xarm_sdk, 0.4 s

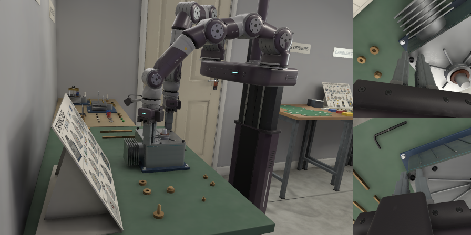R 402 -41 115, 0 0 -100, 40 92 -1, 16. L 577 103 114, 0 0 -100, -86 -51 0, 17. Base. Camera 1048 922 426, -57 -79 -23, -82 56 8
right.set_servo_cartesian([401.6, -41.3, 114.6, -179.7, -0.1, 156.6])
right.set_gripper_position(149)
left.set_servo_cartesian([577.1, 103.3, 114.0, 179.9, 0.0, -59.5])
left.set_gripper_position(149)
base.move(0.0, 0.0, 0.0)

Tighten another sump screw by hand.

right.set_servo_cartesian([401.8, -41.2, 114.8, -180.0, -0.4, 190.8])
left.set_servo_cartesian([577.5, 103.7, 113.8, 179.8, 0.0, -25.6])
base.move(0.1, 0.0, 0.0)
